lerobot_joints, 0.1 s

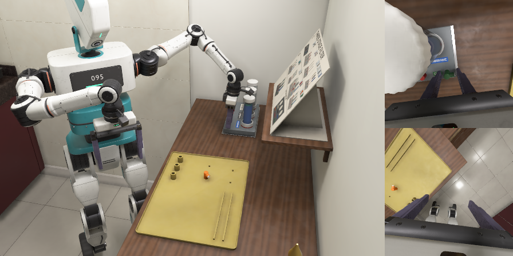R joints 95 7 -75 70 -91 107 -117, 508 -15 252, 0 0 -100, 0 -100 0, 128. L joints 65 119 -94 104 98 -66 36, 166 603 53, -5 -5 -100, 80 -60 -1, 47. Torso joints 391. Base. Camera 1507 -177 985, -78 34 -53, 40 91 -1
{"right_j1.pos": 94.7, "right_j2.pos": 7.4, "right_j3.pos": -74.6, "right_j4.pos": 69.7, "right_j5.pos": -91.2, "right_j6.pos": 106.6, "right_j7.pos": -117.2, "right_grip.pos": 100, "left_j1.pos": 64.8, "left_j2.pos": 118.8, "left_j3.pos": -93.7, "left_j4.pos": 104.1, "left_j5.pos": 98.4, "left_j6.pos": -65.9, "left_j7.pos": 35.6, "left_grip.pos": 37, "t1.pos": 390.5, "forward.pos": 0.0, "left.pos": 0.0, "turn_left.pos": 0.0}

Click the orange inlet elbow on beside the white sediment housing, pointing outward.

{"right_j1.pos": 94.7, "right_j2.pos": 7.4, "right_j3.pos": -74.6, "right_j4.pos": 69.7, "right_j5.pos": -91.2, "right_j6.pos": 106.6, "right_j7.pos": -117.2, "right_grip.pos": 100, "left_j1.pos": 64.8, "left_j2.pos": 119.3, "left_j3.pos": -92.9, "left_j4.pos": 104.5, "left_j5.pos": 98.6, "left_j6.pos": -66.7, "left_j7.pos": 35.7, "left_grip.pos": 37, "t1.pos": 390.6, "forward.pos": 0.0, "left.pos": 0.1, "turn_left.pos": 0.0}
